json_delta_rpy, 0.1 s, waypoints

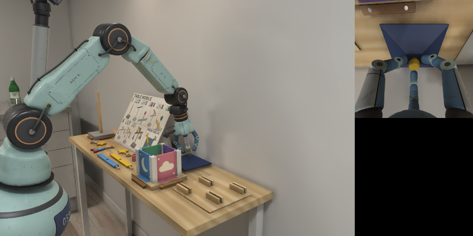R 490 306 65, 21 11 -97, 4 99 12, 36, tips 0 -25 147, 23 13 147, -23 13 146. Base. Camera 335 -856 462, 9 97 -21, 100 -10 -2

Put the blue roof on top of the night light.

{"arm": {"position": {"x": 1.1, "y": 0.2, "z": -5.0}, "rotation": {"roll": 0.5, "pitch": -0.1, "yaw": -0.1}, "grip": 0.12, "thumb": {"thumb_x": 0.0, "thumb_y": 9.6, "thumb_z": 0.0}, "index": {"index_x": -7.4, "index_y": -4.7, "index_z": 0.0}, "middle": {"middle_x": 8.8, "middle_y": -4.7, "middle_z": 0.0}}, "base": {"forward": -0.2, "left": 0.0, "turn_left": 0.0}}
